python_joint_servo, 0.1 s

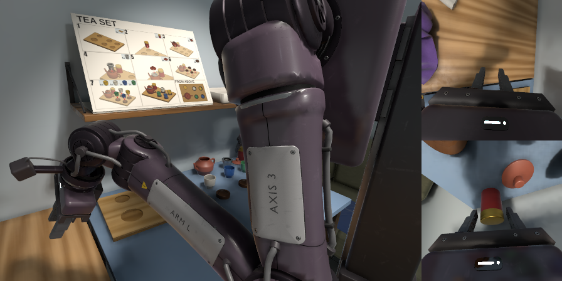R joints 11 16 41 68 -13 -51 7, 511 -624 59, 47 -33 -82, 58 81 0, 66. L joints -21 10 3 131 31 -82 -136, 414 345 191, 45 24 -86, 87 -34 36, 30. Torso joints 806. Base. Camera -45 486 502, 55 -78 -31, -81 -59 5
right.servo_j([0.198, 0.281, 0.707, 1.187, -0.223, -0.895, 0.121])
right.gripper.move(0.066)
left.servo_j([-0.372, 0.183, 0.060, 2.286, 0.547, -1.426, -2.375])
left.gripper.move(0.030)
torso.move(0.806)
base.move(0.000, 0.000, 0.000)

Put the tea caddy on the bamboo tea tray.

right.servo_j([0.221, 0.301, 0.687, 1.106, -0.203, -0.842, 0.111])
